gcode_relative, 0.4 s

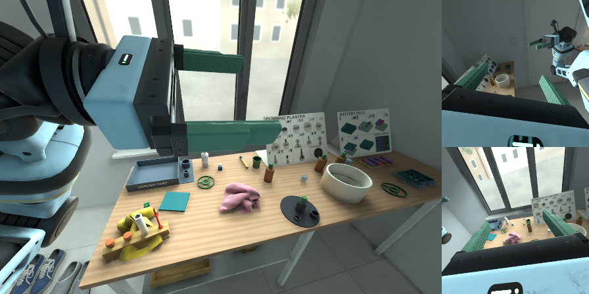R 318 -383 498, 93 37 -10, 36 -93 -4, 110. L 358 -25 533, 20 -98 -7, -91 -16 -38, 110. Base. Camera 191 0 564, 86 0 -52, 0 -100 0

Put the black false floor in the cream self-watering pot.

T1 G91 G1 X33.3 Y10.6 Z-5.1 A1.9 B3.5 C1.9 S110.0
